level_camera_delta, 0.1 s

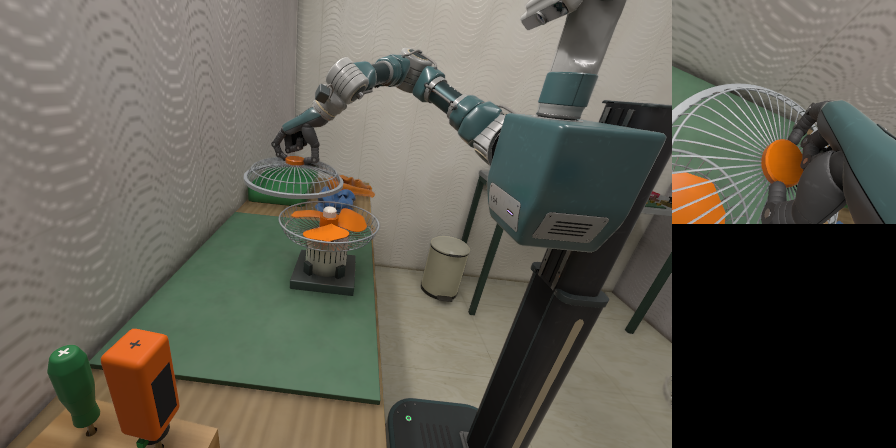R -82 195 765, -1 100 0, -95 -1 30, 26, tips 16 19 107, 16 76 108, 6 45 63, -10 43 56, -22 42 51. Base. Camera 464, 3 42 91, 100 -8 0

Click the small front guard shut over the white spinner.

R540496459500500499485t500512496i502488497m500500500r500500500l500500500
